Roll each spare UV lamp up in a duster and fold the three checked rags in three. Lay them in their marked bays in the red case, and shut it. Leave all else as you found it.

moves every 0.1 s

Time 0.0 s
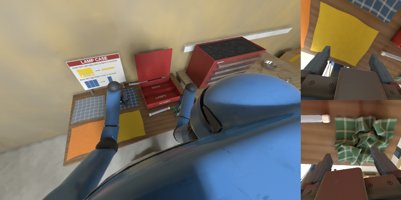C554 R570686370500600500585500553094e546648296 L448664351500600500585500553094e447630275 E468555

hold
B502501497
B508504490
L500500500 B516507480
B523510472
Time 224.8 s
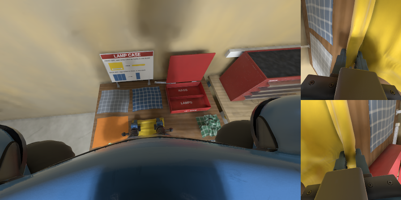C562 R517722316493570571493429570024e580643237 L467722311494571570507571430024e421643220 E494563

hold
R500499500500500499492
hold
R500500500
hold
R500500500500499500500
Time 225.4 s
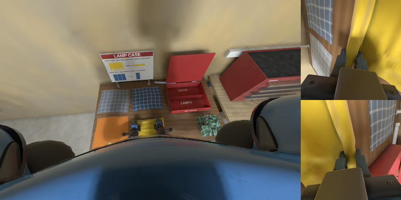C562 R516722316493570571493429570024e580643237 L467722311494571570507571429024e421643220 E494563

hold
hold
hold
L500500500501499499510
L500500500501499499505
L500499501500500500500
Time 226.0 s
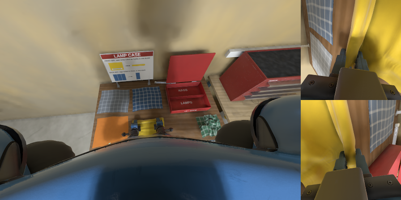C562 R517722316493570571492429570024e580643237 L467722312494570571508571430032e421643220 E494563

hold
hold
L500500499
hold
hold
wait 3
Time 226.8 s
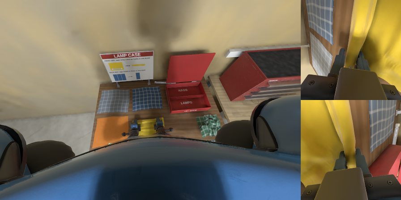C562 R517722316493570571492429570024e580643237 L467722312494570571508571430029e421643220 E494563

L500496496500500500513
L500491492499500500524
L500490492492500499500
L500492494485500498529
L500495497482500498500
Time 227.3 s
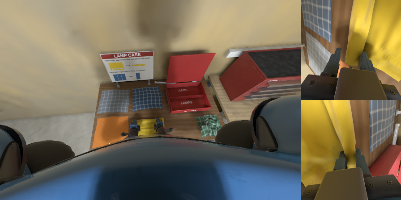C562 R517722316493570571492429570024e580643237 L467718308495578562509562422053e421642217 E494563

L501497501482500498500
L501498502481500498500
L501499502481500498500
L500499503482500498500
L500499502482500499500
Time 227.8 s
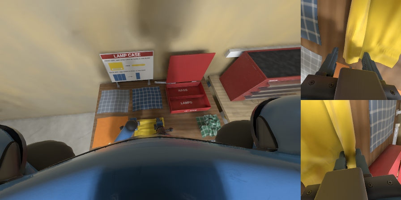C562 R516722316493570571492429570024e580643237 L467717309498595531511531406058e433645221 E494563

L500500502481500499500
L500500502481500498500
L499499502481500498500
L499499502482500498500
L500500503482500498500
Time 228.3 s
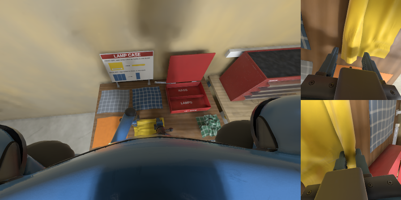C562 R516722316493570571492429570024e580643237 L467717310502600496511496401058e443649237 E494563

L500500502481500499500
L499500502481500499500
L499500502482500498500
L500501502482500498500
L500501502482500499500
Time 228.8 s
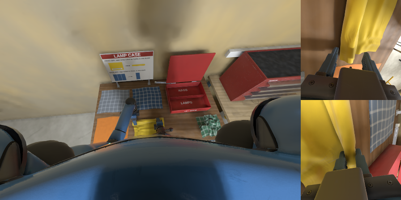C562 R517722316493570571492429570024e580643237 L467718311505592461510461409058e448648258 E494563

L500501502482500499500
L500501502482500498500
L500501502482500498500
L500501502483500498500
L500500501490500499500
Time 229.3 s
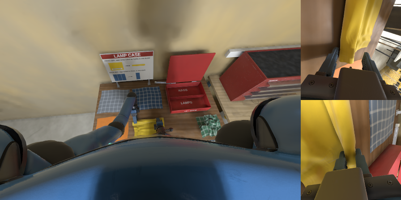C562 R517722316493570571492429570024e580643237 L467718313508573432508432428058e451641281 E494563

L499499500497500500500
hold
hold
hold
hold
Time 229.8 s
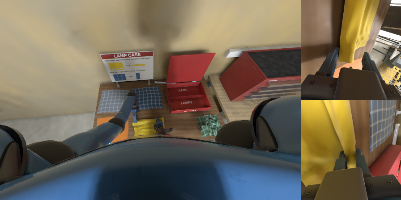C562 R517722317493570571492429570024e580643237 L467718313508571430508430429058e451640284 E494563

L500501500500500500497
L500502499500500500497
L500502497
L501503496
L501504496
